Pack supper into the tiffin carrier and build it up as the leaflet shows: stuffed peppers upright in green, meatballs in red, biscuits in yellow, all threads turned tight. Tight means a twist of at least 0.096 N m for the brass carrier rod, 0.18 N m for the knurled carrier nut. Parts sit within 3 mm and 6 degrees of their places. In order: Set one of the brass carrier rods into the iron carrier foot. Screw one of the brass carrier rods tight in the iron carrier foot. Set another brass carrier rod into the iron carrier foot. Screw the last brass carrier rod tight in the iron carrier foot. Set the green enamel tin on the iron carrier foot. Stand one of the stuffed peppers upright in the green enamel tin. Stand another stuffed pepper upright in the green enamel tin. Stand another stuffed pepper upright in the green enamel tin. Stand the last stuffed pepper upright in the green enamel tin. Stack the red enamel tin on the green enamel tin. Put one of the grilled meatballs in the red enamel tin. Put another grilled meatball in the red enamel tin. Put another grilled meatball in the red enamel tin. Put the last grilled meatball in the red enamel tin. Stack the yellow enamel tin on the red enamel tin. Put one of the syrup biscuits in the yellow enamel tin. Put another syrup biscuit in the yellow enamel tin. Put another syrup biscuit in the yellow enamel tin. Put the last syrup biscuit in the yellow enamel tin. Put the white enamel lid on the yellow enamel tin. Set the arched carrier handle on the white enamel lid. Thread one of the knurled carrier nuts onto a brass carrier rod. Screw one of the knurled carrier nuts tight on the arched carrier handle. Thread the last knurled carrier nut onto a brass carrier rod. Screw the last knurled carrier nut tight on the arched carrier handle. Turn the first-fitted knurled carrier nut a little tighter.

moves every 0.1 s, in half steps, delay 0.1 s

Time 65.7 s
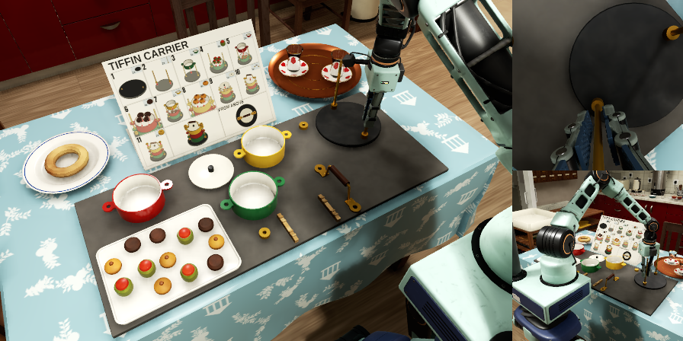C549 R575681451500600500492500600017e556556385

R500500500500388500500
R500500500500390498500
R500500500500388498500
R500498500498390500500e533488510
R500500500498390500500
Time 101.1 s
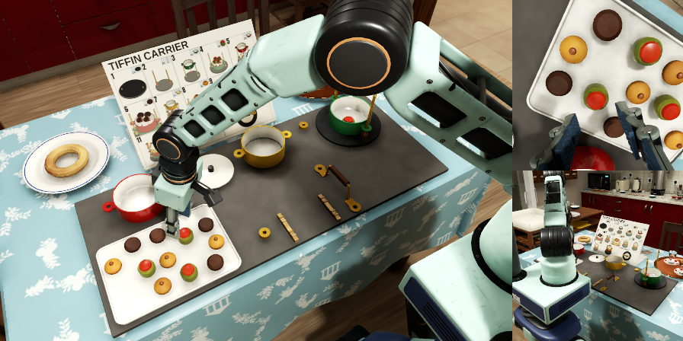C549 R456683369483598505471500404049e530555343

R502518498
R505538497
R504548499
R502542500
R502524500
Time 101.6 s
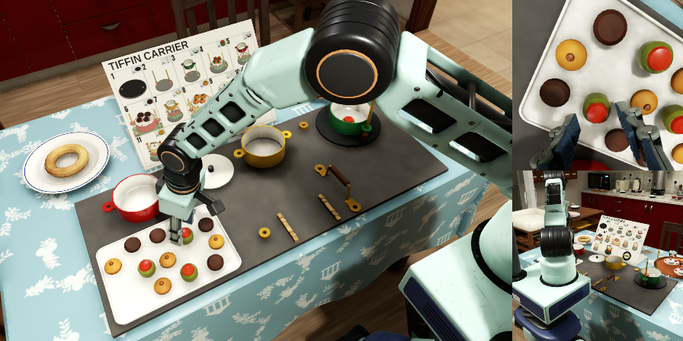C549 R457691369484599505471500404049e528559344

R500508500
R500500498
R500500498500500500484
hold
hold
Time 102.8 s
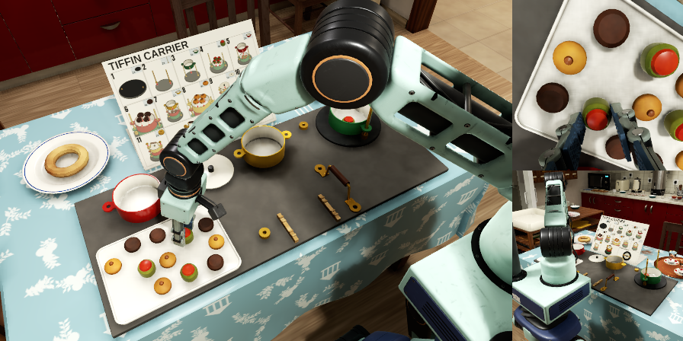C549 R457693369483598505471500404035e527561344

R508434510
R519428520
R539442541
R558462561
R574480576
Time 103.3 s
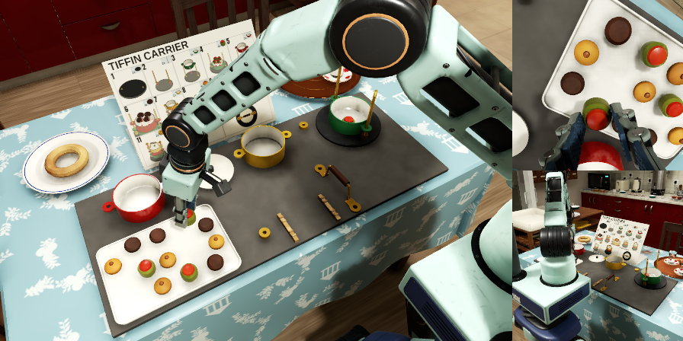C549 R460678372483598505471500404035e535549345

R585488586
R590490591
R590490591500500498500
R590490591
R588490588e547484543
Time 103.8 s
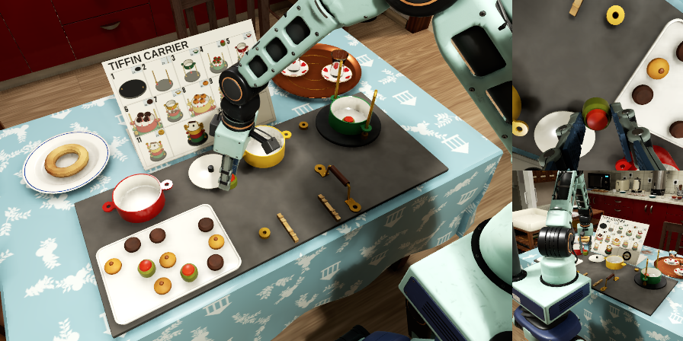C549 R483673394483598505471500404035e549541359

R590490589
R590490591
R590490591
R588490590
R586490588
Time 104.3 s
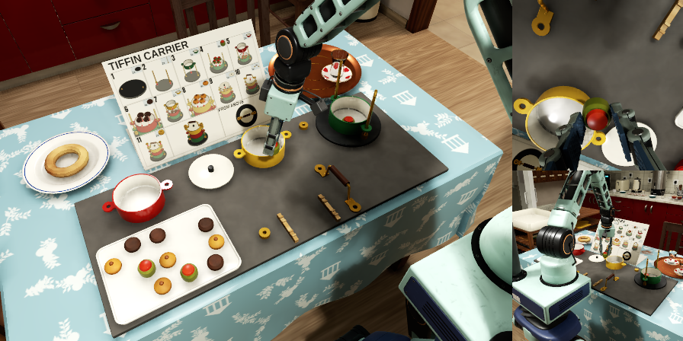C549 R510670421483598505471500404035e564538372

R590490591
R588490588
R588490588
R588490590
R586490588
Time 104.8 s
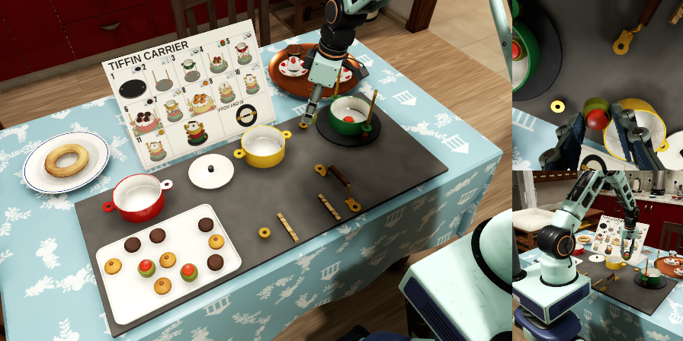C549 R535667445483598505471500404035e578540383

R583492583
R578498579502500498500
R559520559e519532532
R538540539e509534530
R519548520e504532525
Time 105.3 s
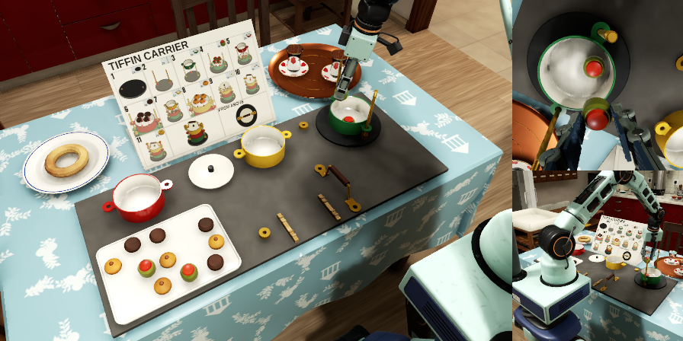C549 R557668466483599505471500404035e589547393

R507544507e499524518
R500528500e496514510
Re497504504
hold
R500498500
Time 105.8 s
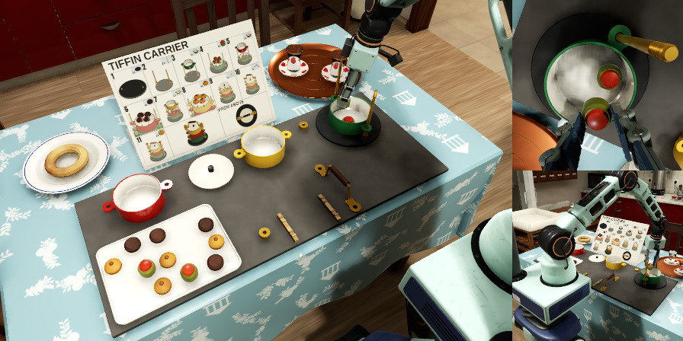C549 R560677468484599505471500404035e589553398

R500502500
R500516502
R498534502
R496544501
R496542501
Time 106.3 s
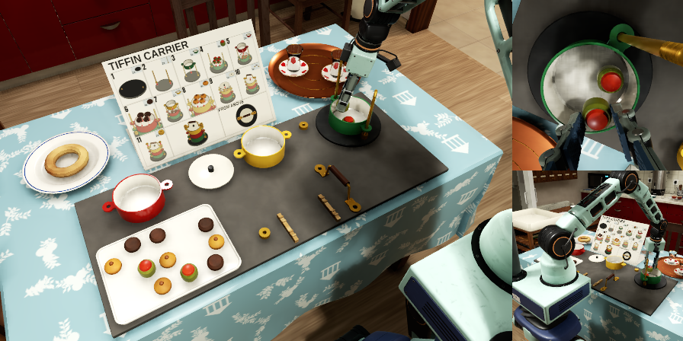C549 R559682469484599505471500404035e589555399

R498538502
R498532502
R498518500
R500504500500500500510
R500500500500500500505
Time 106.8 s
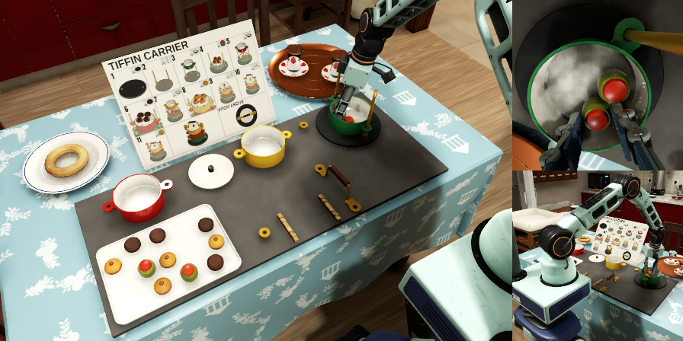C549 R559690469484599505471500404035e588561402

R500500500
hold
hold
hold
R502478498
R502454498
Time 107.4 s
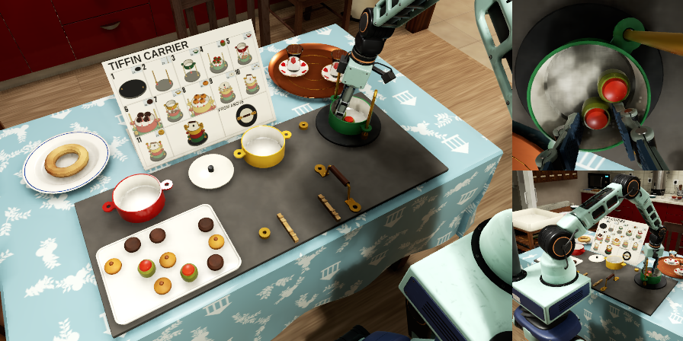C549 R559689469484599505471500404041e588561402

R501432494
R494424487498500500508
R479434468498498498500
R463456447499498496500
R442480423497498493500
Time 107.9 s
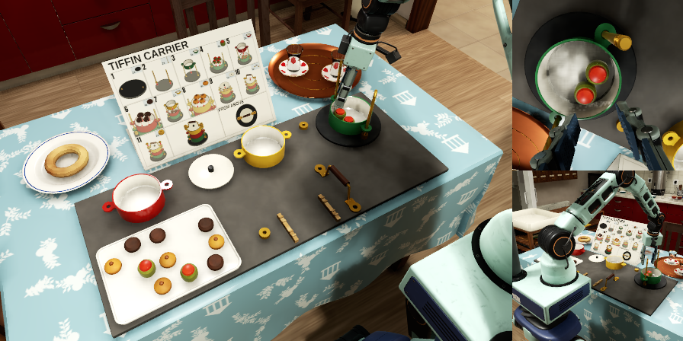C549 R557673465484599505471501404049e588549395

R427492406497496491500
R421498397497496491500
R421500397497496491500
R421500397497496491500e439480443
R421500397497496493500e441486443
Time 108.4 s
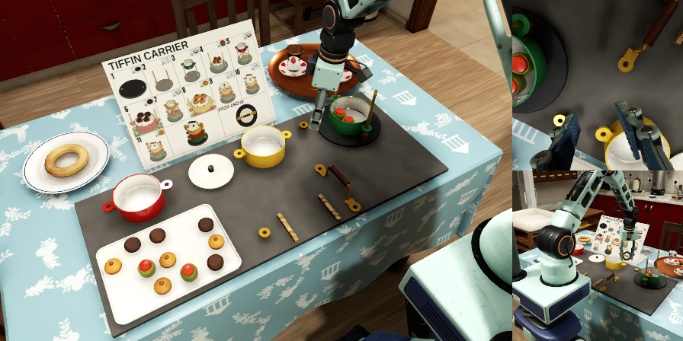C549 R535670438492600503475501403049e574540381

R420500399497498493500
R421500397497498491500
R421498397497496491500
R421498395497496491500
R421500397497496493500
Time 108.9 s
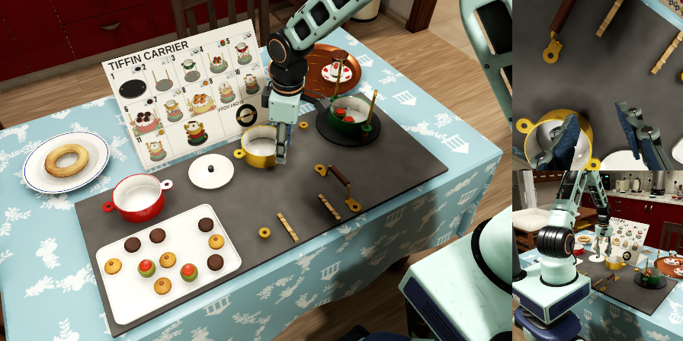C549 R512670410500600501477501403049e559537366

R421500397495496493500
R419500396497496491500
R421500397497496491500
R421500397497496493500
R422498399497496493500
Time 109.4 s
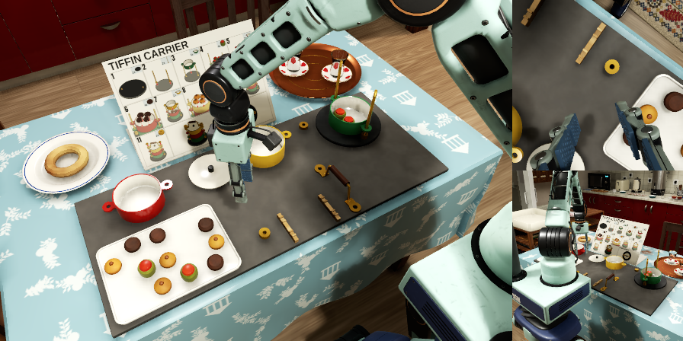C549 R490669381508600499481501402049e545541352

R419498396497496493500
R421500397497498493500
R426504402499498494500
R432508411499496494500
R447528430497498495500
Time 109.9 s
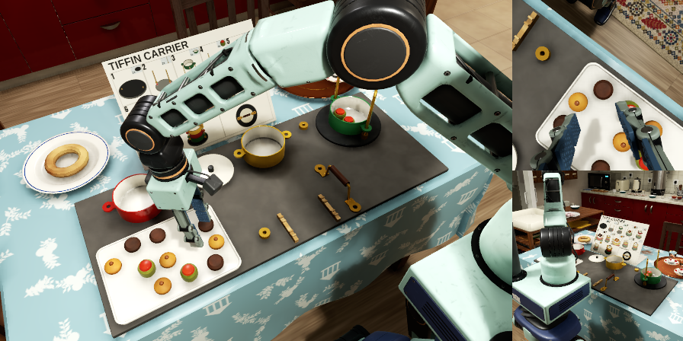C549 R468670354515599498484501401049e532551341

R465548455498498498500
R481556478
R493552493
R500530500
hold
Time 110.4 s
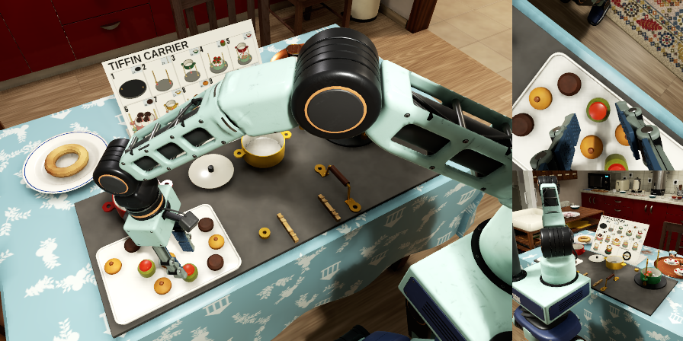C549 R461682346518598498485500401049e523565336

hold
hold
hold
R502522500
R504544501e488524498
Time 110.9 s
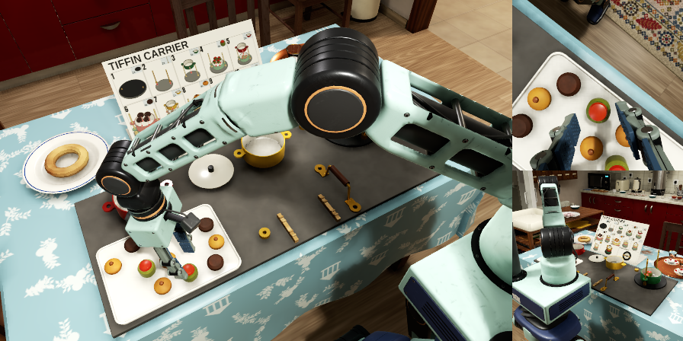C549 R461682346517599498485500401049e523565337

R504554501e487530496
R502546500e486528498
R502526500
R500508502500502500500
R500500500
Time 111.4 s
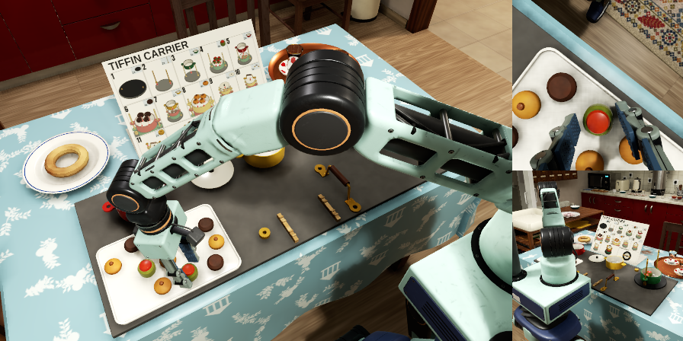C549 R462693346517599497485500401049e520571336

hold
R500500500500500500484
hold
hold
hold
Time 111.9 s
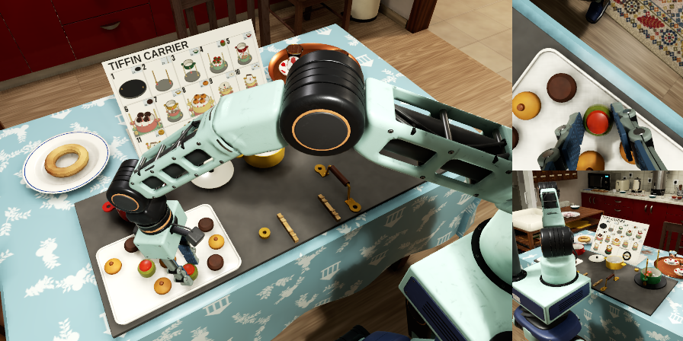C549 R462693346517598497484500401037e520572336

hold
hold
R500478500
R502452502
R508432510
R523428522
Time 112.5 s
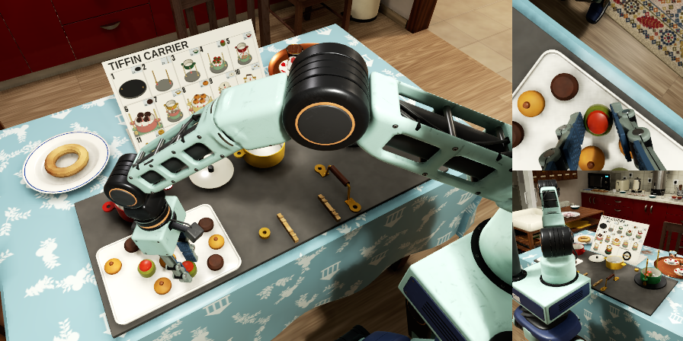C549 R462688346517599497484500401036e521568336

R541442546
R559464567498502500500
R573482584498504498500
R581488593500504498500
R585490596
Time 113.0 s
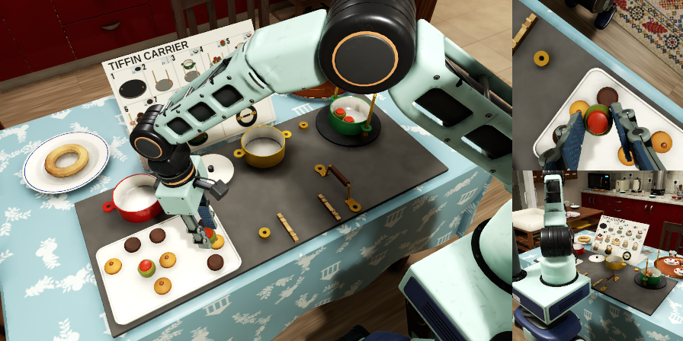C549 R473675358516599497483499401036e531553343

R587490596500502498500
R587492596500504498500
R585492596
R584490598500504500500
R585490596e536486537
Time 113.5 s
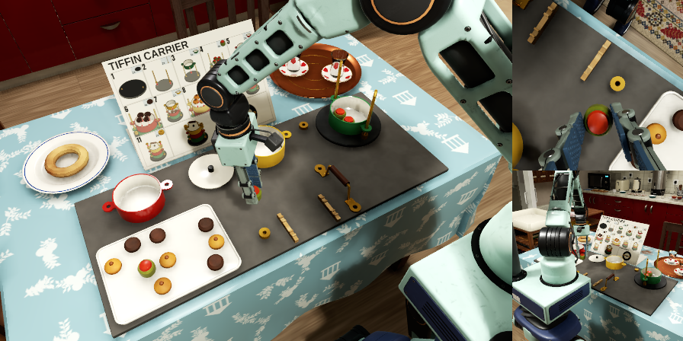C549 R499673386517599496480499402036e544544356

R587492596500504498500e534490536
R585492596
R586490598502502498500
R585490596502504500500
R585490596
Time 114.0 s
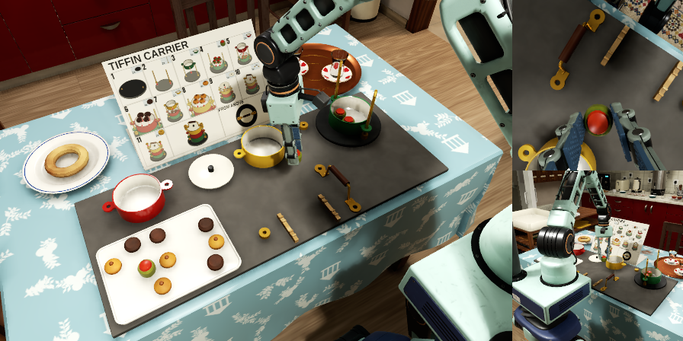C549 R524670413517599495477499403036e555541367

R585492596500504498500
R587492596
R585490596502502500500
R585490596502504500500
R584492598
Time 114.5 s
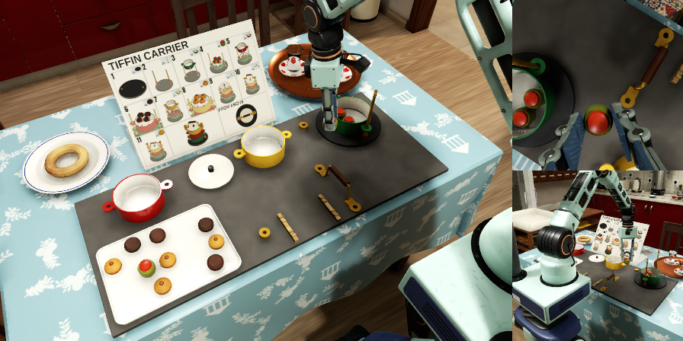C549 R548667439516599495474499403036e566543380

R581494593500502500500
R575498584500504500500
R560518565
R537540543
R518550523
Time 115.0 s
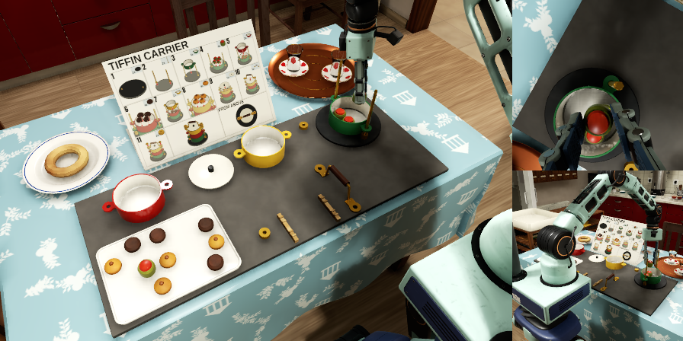C549 R568667461516599494471498404036e576552393

R507546509
R500528502
R498508500
hold
hold
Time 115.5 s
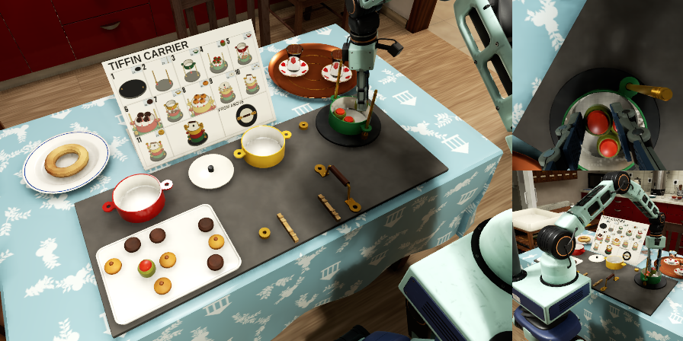C549 R572677465516599494471499404036e576558398

R502518500
R502536498
R504544499e488522508
R504540501502500500500e488522508
R502538500e494522509
